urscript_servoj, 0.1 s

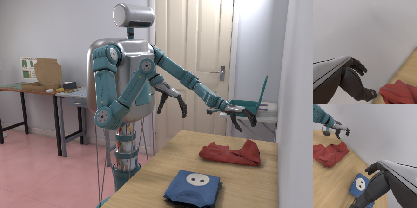R joints 19 26 -2 142 26 -114 24, 395 -262 270, 0 0 -100, 100 0 0, 96, tips 15 -12 123, 21 106 124, 4 106 125. L joints 60 11 -77 62 -16 -35 83, 681 18 160, 54 -14 -83, -80 21 -56, 55, tips 15 -12 124, 22 -82 126, 4 -82 125. Torso joints 360. Base. Camera 799 -1299 580, -40 88 -24, 91 42 0
servoj([0.3391, 0.4595, -0.0384, 2.4786, 0.4472, -1.9890, 0.4179]) # right
rq_move(0) # right
set_thumb([0.015, -0.012, 0.123]) # right
set_index([0.021, 0.106, 0.124]) # right
set_middle([0.004, 0.106, 0.125]) # right
servoj([1.0508, 0.1974, -1.3436, 1.0754, -0.2763, -0.6031, 1.4451]) # left
rq_move(108) # left
set_thumb([0.015, -0.012, 0.124]) # left
set_index([0.022, -0.082, 0.126]) # left
set_middle([0.004, -0.082, 0.125]) # left
set_torso([0.360])
set_base([0.000, 0.000, 0.0000])

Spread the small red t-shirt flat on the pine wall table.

servoj([0.3399, 0.4594, -0.0398, 2.4790, 0.4460, -1.9900, 0.4184]) # right
servoj([1.0675, 0.3139, -1.3588, 1.2957, -0.1455, -0.7111, 1.3579]) # left
rq_move(96) # left
set_thumb([0.015, -0.009, 0.124]) # left
set_index([0.022, -0.084, 0.126]) # left
set_middle([0.004, -0.084, 0.125]) # left
